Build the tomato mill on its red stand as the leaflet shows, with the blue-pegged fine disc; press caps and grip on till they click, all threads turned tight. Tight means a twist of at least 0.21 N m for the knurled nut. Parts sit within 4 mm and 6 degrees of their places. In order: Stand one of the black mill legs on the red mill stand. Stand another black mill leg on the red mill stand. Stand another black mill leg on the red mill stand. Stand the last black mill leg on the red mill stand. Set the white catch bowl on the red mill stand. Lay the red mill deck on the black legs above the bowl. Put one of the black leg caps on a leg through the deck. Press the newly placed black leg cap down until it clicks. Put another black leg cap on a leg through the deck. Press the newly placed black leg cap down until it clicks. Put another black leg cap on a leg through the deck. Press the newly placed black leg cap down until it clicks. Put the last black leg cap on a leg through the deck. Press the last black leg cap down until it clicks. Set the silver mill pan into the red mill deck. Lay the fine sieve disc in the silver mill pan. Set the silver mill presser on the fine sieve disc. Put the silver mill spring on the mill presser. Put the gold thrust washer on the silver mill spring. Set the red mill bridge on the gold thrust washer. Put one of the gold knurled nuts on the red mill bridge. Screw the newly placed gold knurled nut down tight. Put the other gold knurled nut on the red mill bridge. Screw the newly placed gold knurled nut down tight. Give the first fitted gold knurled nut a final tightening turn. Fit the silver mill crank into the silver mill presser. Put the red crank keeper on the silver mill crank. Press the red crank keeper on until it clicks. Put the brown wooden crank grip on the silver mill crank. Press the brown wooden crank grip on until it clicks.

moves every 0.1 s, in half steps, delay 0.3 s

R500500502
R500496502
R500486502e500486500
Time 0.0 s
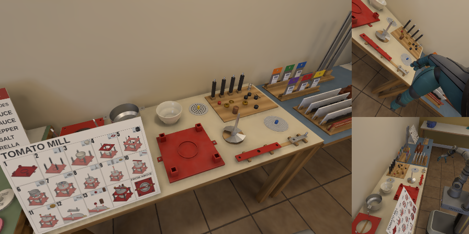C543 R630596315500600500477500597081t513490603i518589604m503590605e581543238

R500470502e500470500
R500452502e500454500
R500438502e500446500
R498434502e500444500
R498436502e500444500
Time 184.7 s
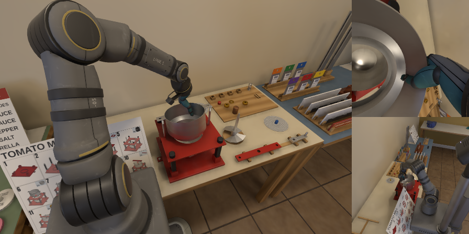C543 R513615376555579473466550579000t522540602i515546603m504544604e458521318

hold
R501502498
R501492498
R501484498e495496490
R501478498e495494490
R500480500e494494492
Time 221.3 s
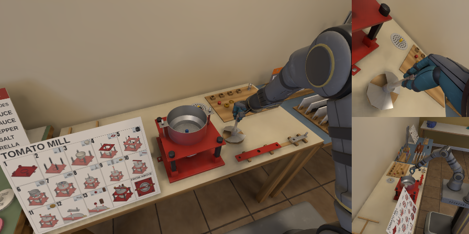C543 R561628378500600500477500597005t512531605i518549607m503548606e558526298

Rt501513497m500496499
hold
R500492500
R500478500
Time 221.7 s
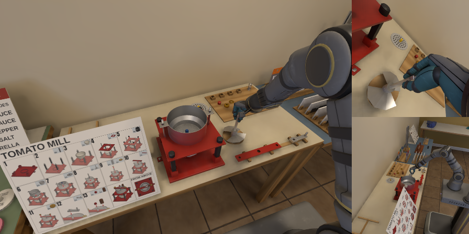C543 R561628377500600500477500597004t510531605i518548606m503548606e558526298

R500454500
R500424500
R494398498
R487376496500502500500
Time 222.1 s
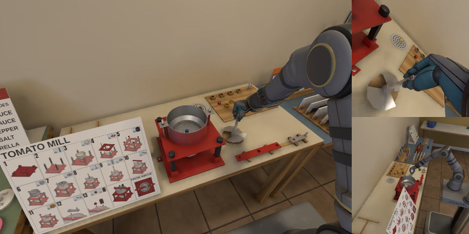C543 R561625377500600500477500597004t510532605i518549607m503548606e557525297

R477366492
R468360489500504500500
R461360485
R457362483500506500500
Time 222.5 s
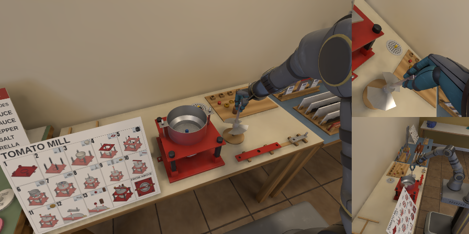C543 R559608377500600500477500597004t510532605i518549607m503548606e554519288

R455362483
R453362482498506499500e502480444
R451364482498506499500
R446370480498506499500
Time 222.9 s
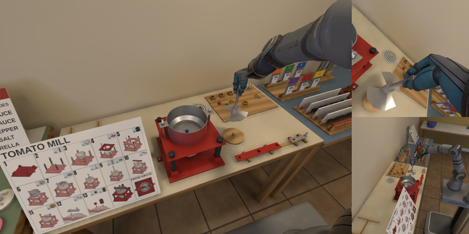C543 R553586375500600501479499598004t510532605i518549607m503548606e553514276

R432388475499508502500
R413416469499510502500
R394450463500510500500
R379480457500512500500
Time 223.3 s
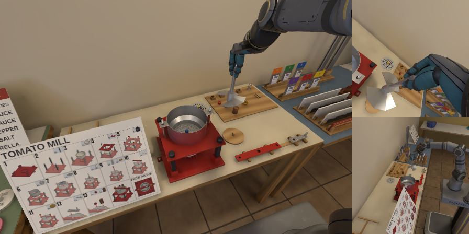C543 R544566372501600500482500598004t510532605i518549607m503548606e554511269

R374510456500512500500
R377538457500512500500
R391568461500510500500
R411594468499508502500
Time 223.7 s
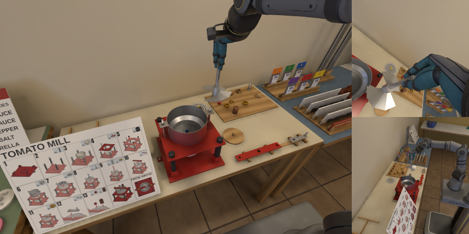C543 R526560366500600500488500599004t510532605i518549607m503548606e554511265

R432612475499506502500e444516498
R451614482499504502500
R466602487500504500500
R478580490
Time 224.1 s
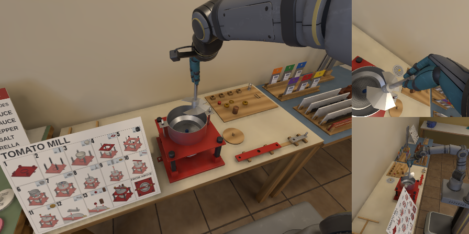C543 R510573361500600500493500600004t510532605i518549607m503548606e547512265

R487554496
R492528497
hold
hold
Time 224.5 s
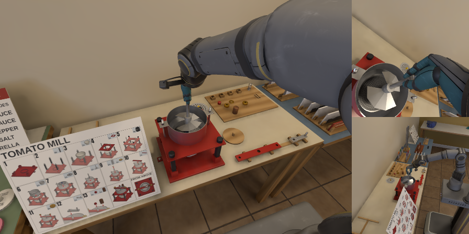C543 R505587359501600500495500600004t510532605i518549607m503548606e539515265

R502500501
hold
hold
R502500501500506500500
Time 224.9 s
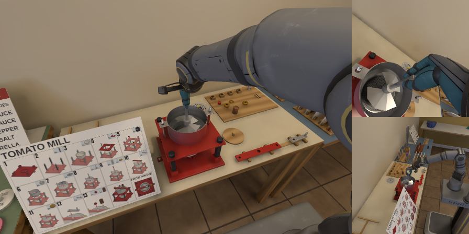C543 R505589359500600500495500600004t510532605i518549607m503548606e539515265

R502500501502512501500
R502502501502516501500
R502502501504518501500
R503502499504520501500
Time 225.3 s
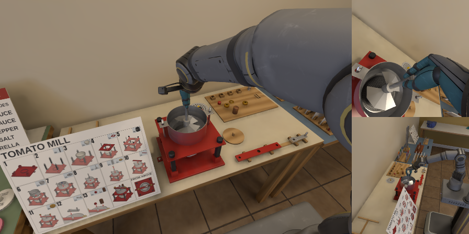C543 R505589359500600500497500600004t510532605i518549607m503548606e538515265

R503502499504520501500
R501502498502520501500
R501502498503518499500
R502506501503514499500
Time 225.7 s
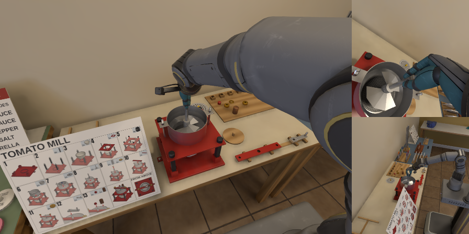C543 R505590359500600502508498600004t510532605i518549607m503548606e535516263

R502512501
R502518501
R502520501
R502518501
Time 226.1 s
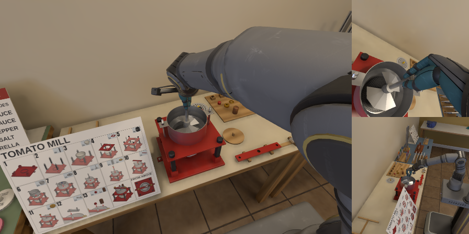C543 R505591358501600503516497599004t510532605i518549607m503548606e532518262

R502518501
R502518501
R501518503
R501520503
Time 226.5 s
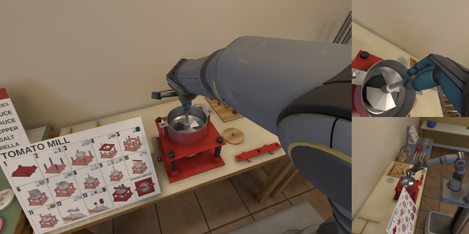C543 R505594358501600503516496599004t510532605i518549607m503548606e530519263

R501520503
R502516501
R502512501
hold
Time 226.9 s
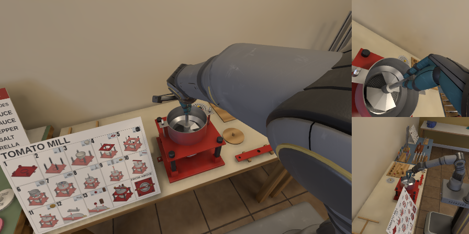C543 R505597358501600503516497599004t510532605i518549607m503548606e529520263

hold
hold
hold
Rt500501499i500497499m500499499
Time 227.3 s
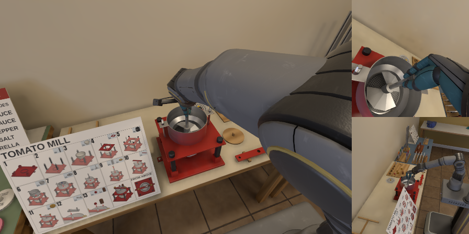C543 R505599358501600503516496599004t510532605i518549607m503548606e528520264

Rt500501500i500499500m500499500
Rt500499500i500501500m500501500
Rt500499500i500502500m500502500
Rt500499500i500503500m500503500
Rt500498500i500503500m500503500
Rt501493499i499507499m500507499
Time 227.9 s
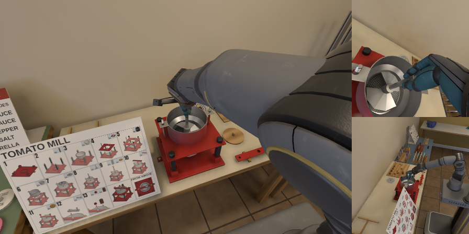C543 R505599358501600503516496599007t510530606i518550607m503550607e528520264

Rt502489499i500509499m500510499
Ri500507499m501507499
hold
Rt501498500
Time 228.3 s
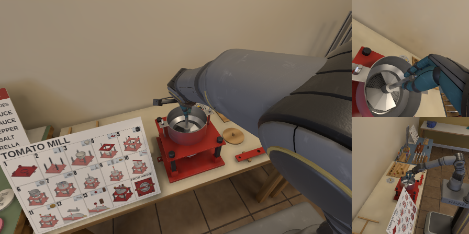C543 R505599358501600504516496599016t511526605i518554606m503555606e528520264

R503494503
R506476508
R508454513499498502500
R514428522
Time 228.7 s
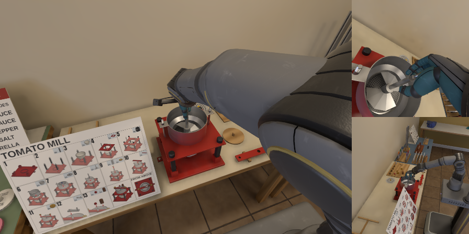C543 R505599358501600504516496599029t512519605i518560605m504560605e528520264

R517414531500496500500
R522420541498496499500
R526444547498496499500
R527488551498494499500
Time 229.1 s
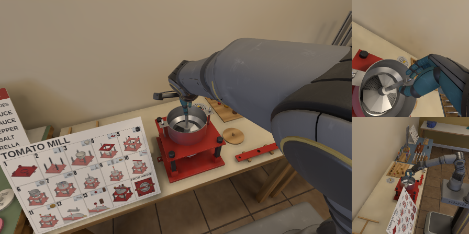C543 R506592360500600503516497599029t512519605i518560605m504560605e532518264

R527528551
R524558548500494500500
R522568541
R518560534
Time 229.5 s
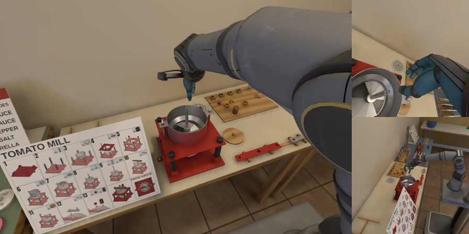C543 R510584367500600502513498599029t512519605i518560605m504560605e534518269

R513544523499498502500
R508526515
hold
R503504503
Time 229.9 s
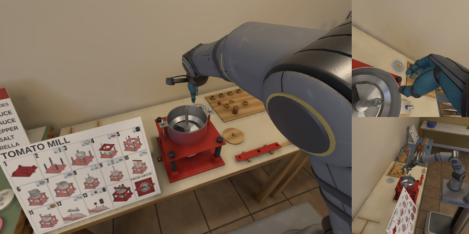C543 R513594374501600502511498599029t512519605i518560605m504560605e532521275

hold
hold
hold
B501497500
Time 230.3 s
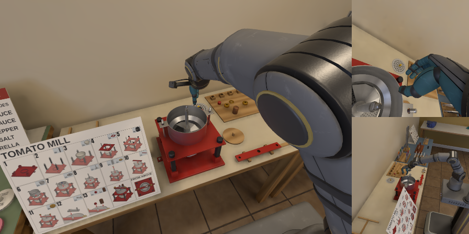C543 R514596375500600502511498599029t512519605i518560605m504560605e532522276

B504489500
B508479501
B512469501
B515461501
B518453502
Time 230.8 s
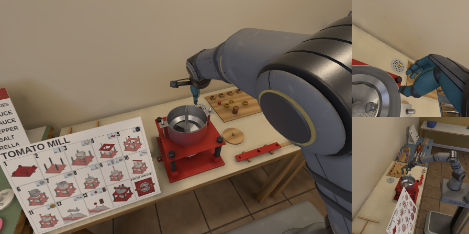C543 R517596377500600502511498599029t512519605i518560605m504560605e535522279

B521446502
B523440502
B525436502
B526433502
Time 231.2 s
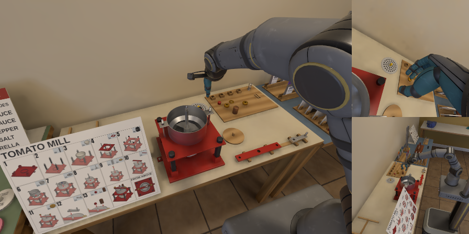C543 R532596389500600502510498599029t512519605i518560605m504560605e551522291

B526432502
B525433502
B524436502
B523441502
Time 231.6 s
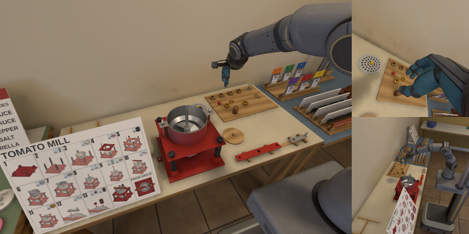C543 R554596407500600502510498600029t512519605i518560605m504560605e573522309

B521446502
B518453502
B515460502
B512469501
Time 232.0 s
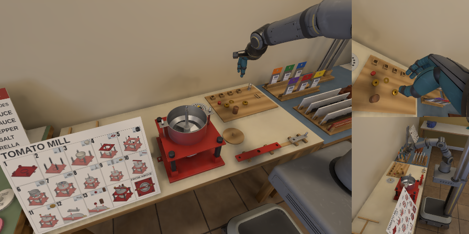C543 R574596424500600502509498600029t512519605i518560605m504560605e593522325

B508479501
B504490500
hold
hold
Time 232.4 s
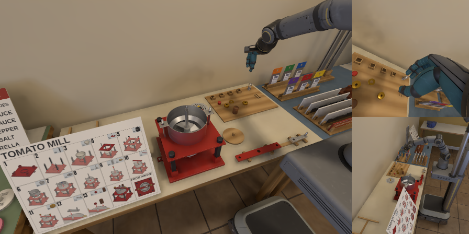C543 R585596433500600502509498600029t512519605i518560605m504560605e605522334

hold
hold
hold
hold
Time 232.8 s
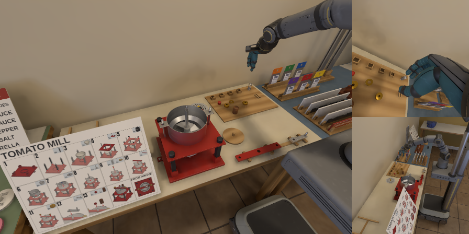C543 R585596433500600502509498600029t512519605i518560605m504560605e605522335

R510514514500498500500t500497500i500503500m500503500
R519530530
R531552551500496500500i500502500m500502500
R539570569498494499500
R548582581498492499500
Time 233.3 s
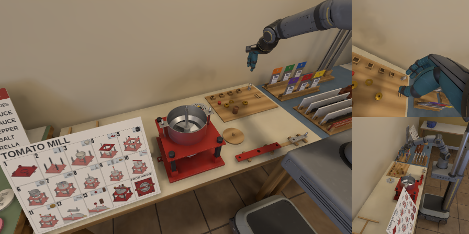C543 R586598434500600502508498600032t512517605i518562605m504562605e605522336

R552590587497490501500
R555592590499490502500
R554594592499490502500
R554594592499492502500
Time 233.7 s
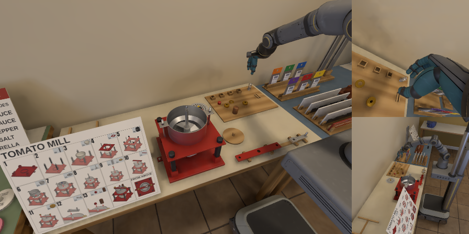C543 R593609445501600501504499600034t512516605i518563605m504563605e606529349

R553592589499492502500
R551586584502492501500
R546576574502492501500
R536560560
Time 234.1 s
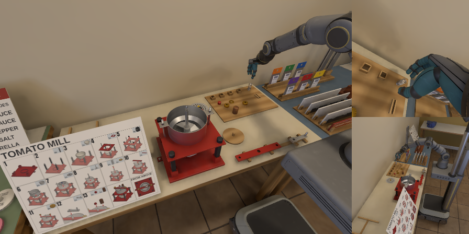C543 R601624459500600499499501600034t512516605i518563605m504563605e613542364

R527546544
R516528527
R508514513502498501500
hold
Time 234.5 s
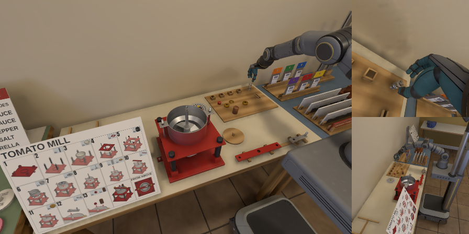C543 R608635470500600500496500600034t512516605i518563605m504563605e619555373

R502500501
hold
hold
R501516498
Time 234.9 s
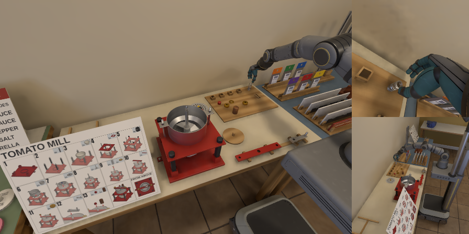C543 R609637471500600500495500600034t512516605i518563605m504563605e620558374

R501532498497500501500
R501542498
R503538499
R501528498
R500518500
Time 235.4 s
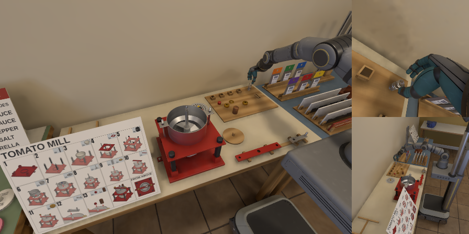C543 R609640471500600499495501600034t512516605i518563605m504563605e621560375

R500510500
hold
hold
hold
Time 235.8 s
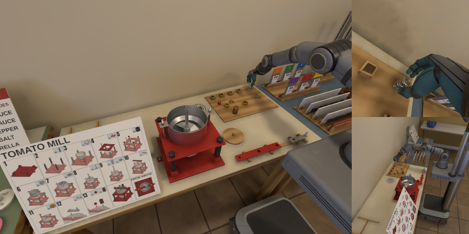C543 R609644471500600499495501600034t512516605i518563605m504563605e621563375

Rt501507501i500497501m499497501
hold
Rt501508500i500497501m500497501
Rt501508499i500495500m500496500
Ri500494499m500495500
Ri500494499m500495500
